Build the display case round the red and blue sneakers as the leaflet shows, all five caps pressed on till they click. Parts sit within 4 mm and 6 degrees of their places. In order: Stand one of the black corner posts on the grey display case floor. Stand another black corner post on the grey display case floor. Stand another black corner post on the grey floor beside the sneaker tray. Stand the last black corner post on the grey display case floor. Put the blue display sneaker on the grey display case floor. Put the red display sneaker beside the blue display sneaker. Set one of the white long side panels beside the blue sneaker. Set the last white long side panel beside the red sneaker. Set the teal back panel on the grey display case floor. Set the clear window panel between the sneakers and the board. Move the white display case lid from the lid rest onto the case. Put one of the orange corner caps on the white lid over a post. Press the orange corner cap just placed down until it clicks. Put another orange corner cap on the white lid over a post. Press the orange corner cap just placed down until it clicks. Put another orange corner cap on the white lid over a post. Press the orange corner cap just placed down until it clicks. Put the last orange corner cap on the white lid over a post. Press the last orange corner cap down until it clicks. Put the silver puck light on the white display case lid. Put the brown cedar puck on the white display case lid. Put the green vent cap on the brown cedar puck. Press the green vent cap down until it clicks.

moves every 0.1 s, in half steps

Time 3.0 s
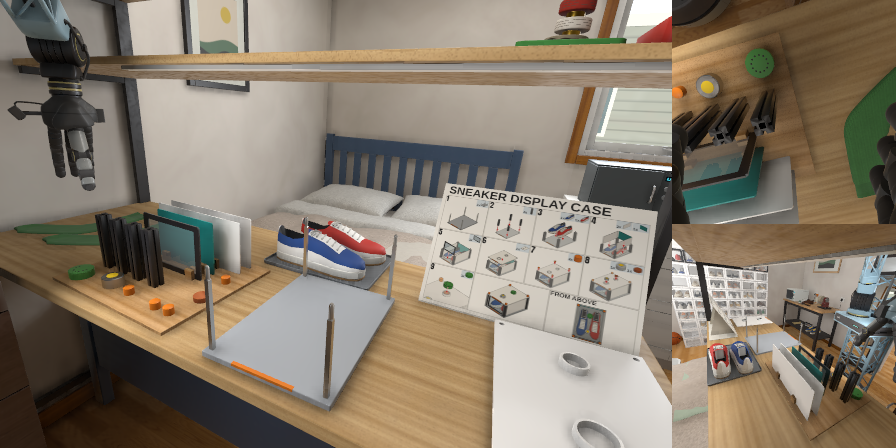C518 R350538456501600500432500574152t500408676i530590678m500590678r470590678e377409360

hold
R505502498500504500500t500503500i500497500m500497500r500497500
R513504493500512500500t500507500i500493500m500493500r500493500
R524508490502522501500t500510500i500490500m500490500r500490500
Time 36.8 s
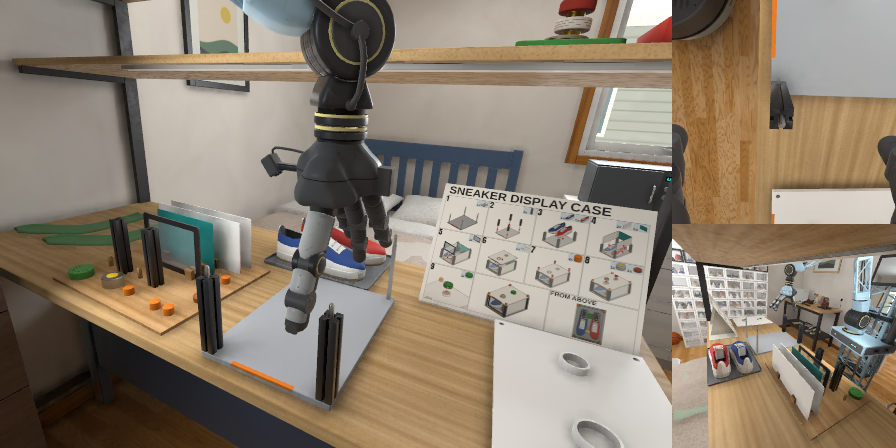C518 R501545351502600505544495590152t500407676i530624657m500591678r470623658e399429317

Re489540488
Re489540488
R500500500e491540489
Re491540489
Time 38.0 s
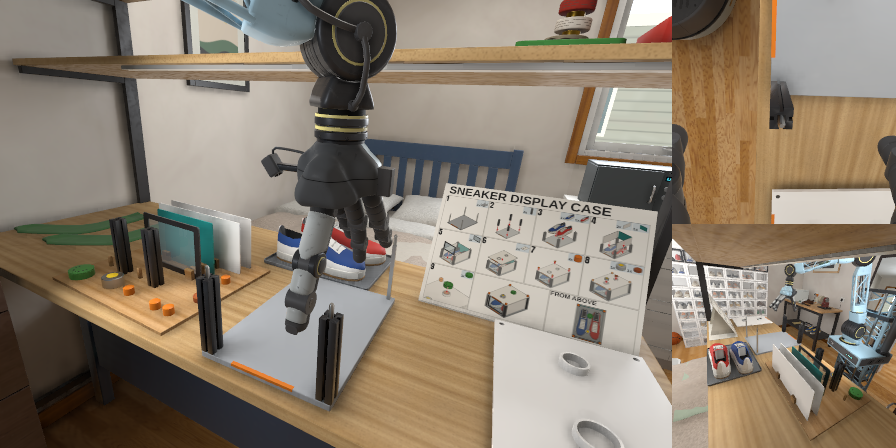C518 R501545351502600505544495590152t500407676i530624657m500591678r470623658e394448312

hold
hold
hold
hold
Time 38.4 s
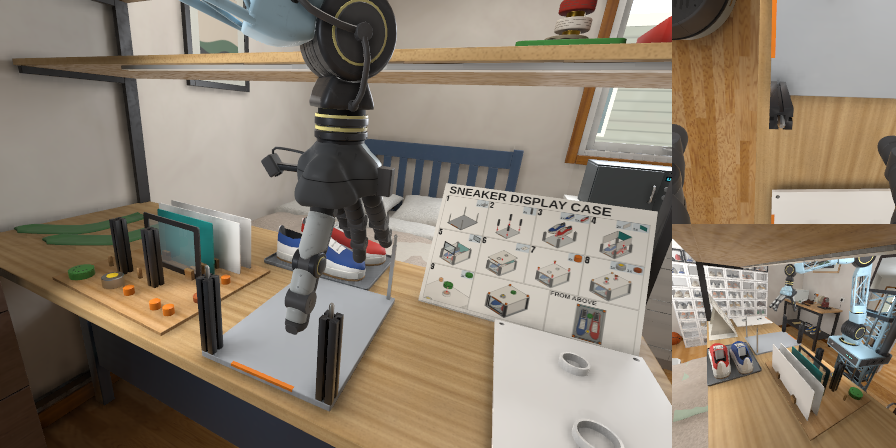C518 R501545351502600505544495590152t500407676i530624657m500591678r470623658e394449311

R486504524501492498500t500501500m500499500
R468504549500482497500t500504500m500495500
R447506575499472494500t500508500m500492500
R436506584499466492500t500510500m500490500
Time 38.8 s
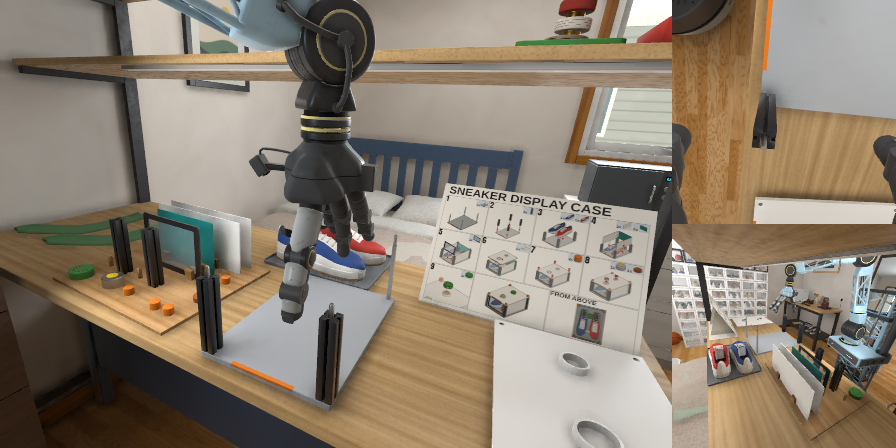C518 R497546358503600505537495593152t500410677i530624657m500587678r470623658e391448311

R427506590501464491500t500510499m500490500
R421506588502464490500t500509499m500490500
R417504583502464490500t500507499m500489499
R412504580502462490500t500506500m500489500
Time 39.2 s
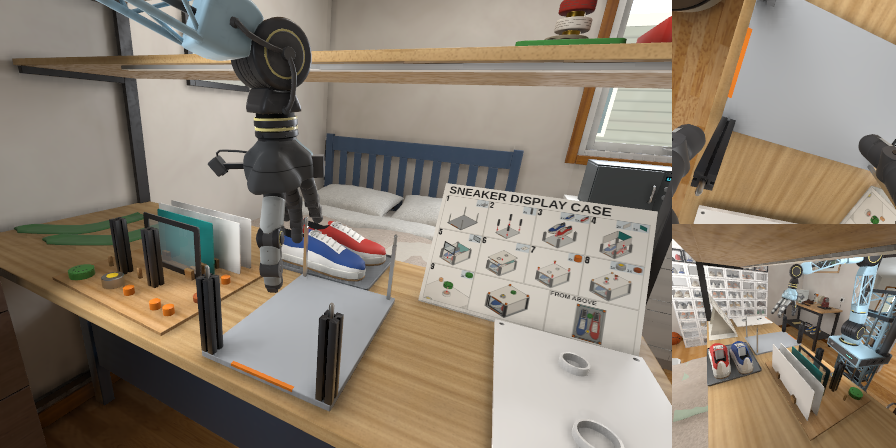C518 R481547378509599507508493599126t500423676i530624657m500572678r470623658e385447307

R410504576504464491500t500506500m500489500
R408504572504464491500t500507500m500489500
R404502567505464489500t500508500m500489500
R401502565505464489500t500508500m500488500
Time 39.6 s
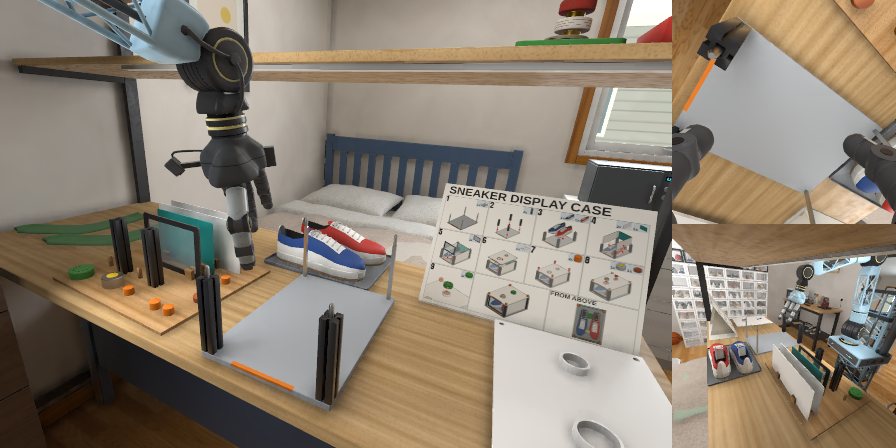C518 R462548394515598511482491598105t500430676i530624657m500559678r470623658e380446301

R399502561507466490500t500509500m500488500
R396502557507466490500t500509500m500488500
R396502554508466489500t500509500m500488500
R395504548510466490500t500509500m500488500
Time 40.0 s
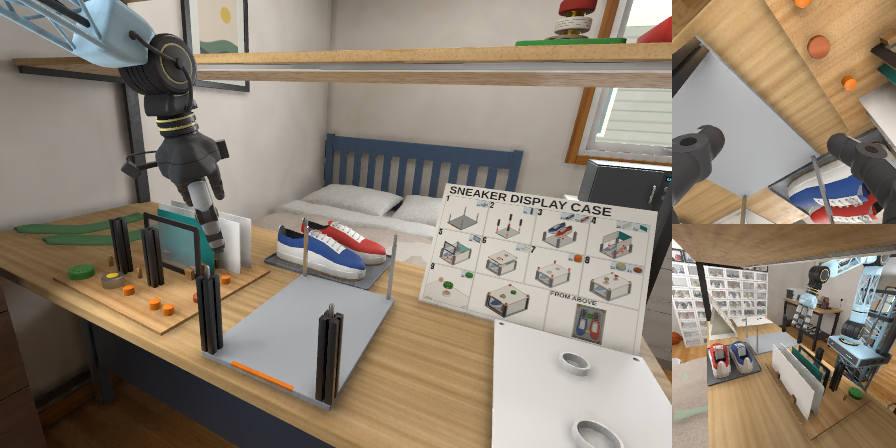C518 R444548405518597518461490591085t500438676i530624657m500547678r470623658e376446296

R393504547510466490500t500509500m500488500
R391504543510466490500t500509500m500495500
R390506542510468490500t500509500m500495500
R392506539511470491500t500511500m500496500e480502483
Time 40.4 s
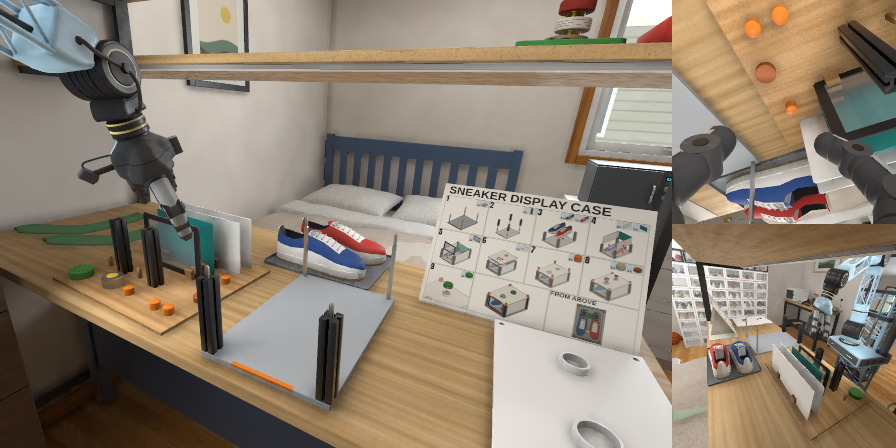C518 R420549416521593530437489577063t500449676i530624657m500536678r470623658e374446291

R393510537511470491500t500512500e479502488
R390510538512470489500t500512500e481502489
R387512535515470489500t500503500e489500492
R390514535515472489500t500507498i500497503m500488497r500499500e488500496
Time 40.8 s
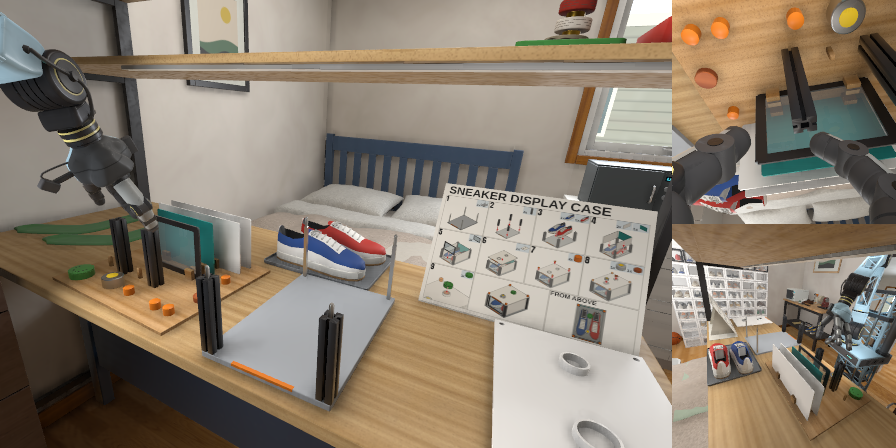C518 R397551425521588542422489561048t500461676i530624657m500532678r470623658e370446289

R393522534516474487500t500502499i500501500m500499500r500501499
R399528536518478485500t500505500r500502498
R418532533516484487500i500501499m500506501r500503497
R442532530514490490500r500505496
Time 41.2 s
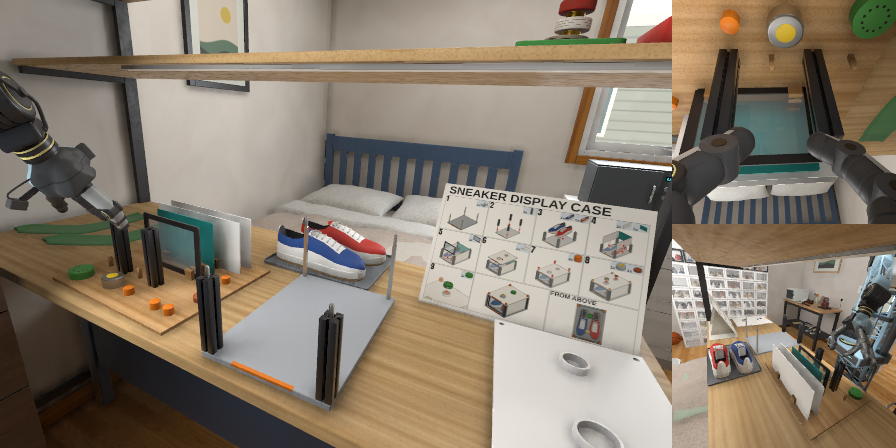C518 R377556432522581554412492548042t500464676i530625657m500530678r470621660e369446292

R456532528513492492500t500502500
R463532528512494489500
R474536526512498489500
R487530522509502491500r500502498
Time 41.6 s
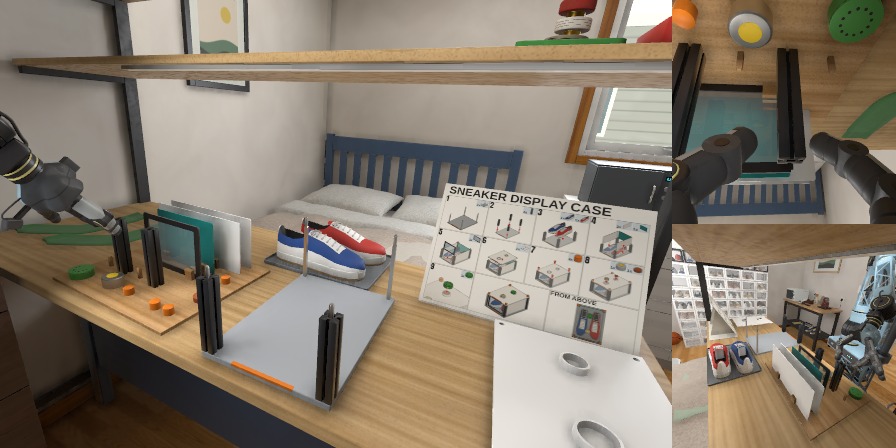C518 R370563438526574562410495544042t500466676i530624657m500532678r470624658e370446301

R496514512
R500502503503500500500
R501498498
hold
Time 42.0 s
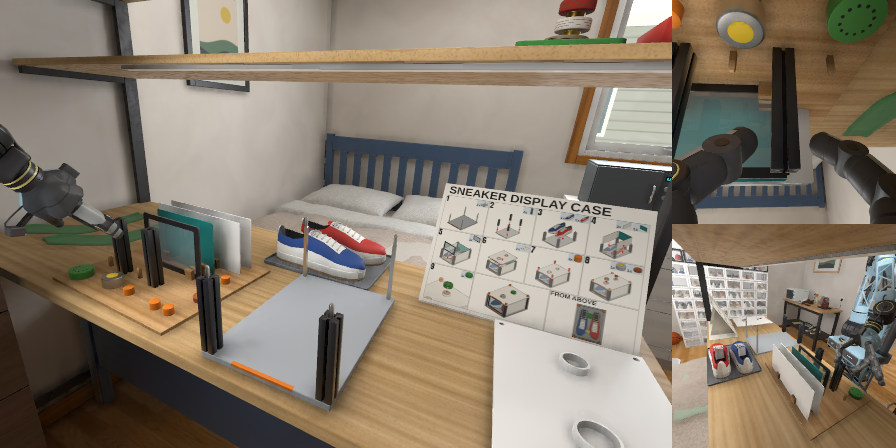C518 R369564440527572563411495545042t500466676i530624657m500532678r470623659e371447305

hold
hold
R506514512
R511530522
